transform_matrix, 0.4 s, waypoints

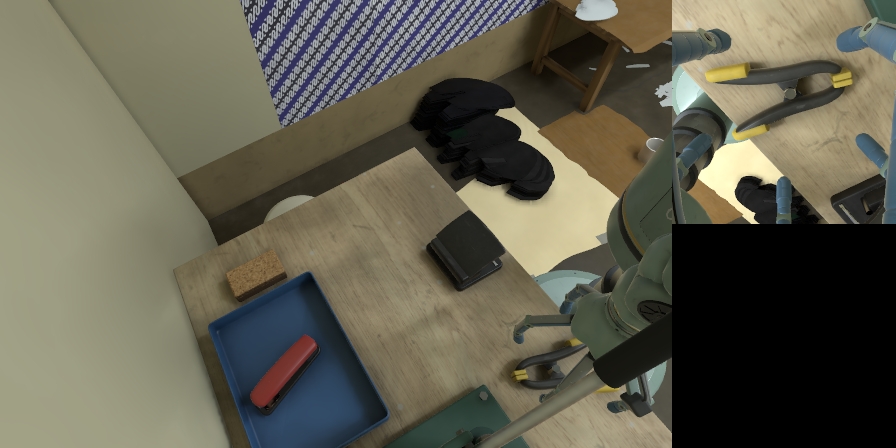R 361 50 80, 0 0 -100, 1 -100 0, 140, tips 0 -77 191, 72 -24 191, 45 62 191, -45 61 191, -73 -24 191. Camera 681 66 774, -15 -52 -84, -88 47 -13
matrix: 1.000 0.008 -0.001 0.361 0.008 -1.000 -0.003 0.050 -0.001 0.003 -1.000 0.080; gripper: 0.140; thumb: 0.000 -0.077 0.191; index: 0.072 -0.024 0.191; middle: 0.045 0.062 0.191; ring: -0.045 0.061 0.191; little: -0.073 -0.024 0.191

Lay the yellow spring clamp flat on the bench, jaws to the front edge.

matrix: 0.999 -0.035 -0.001 0.366 -0.035 -0.999 -0.003 0.049 -0.001 0.003 -1.000 0.030; gripper: 0.103; thumb: 0.000 -0.058 0.191; index: 0.047 -0.015 0.191; middle: 0.029 0.040 0.191; ring: -0.029 0.040 0.191; little: -0.047 -0.015 0.191
